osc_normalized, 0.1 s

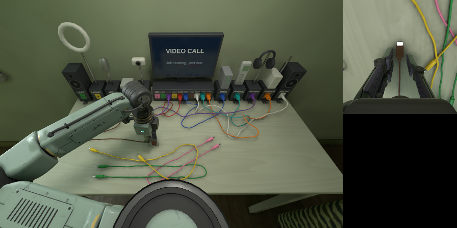R 549 89 35, -1 -5 -100, -99 15 1, 28. Base. Head 0 50. Camera 233 0 572, 65 0 -76, 0 -100 0

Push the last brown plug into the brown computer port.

[0.001, -0.001, -0.019, 0.000, 0.000, 0.000, 0.53, 0.000, 0.000, 0.000, 0.000, 0.000]
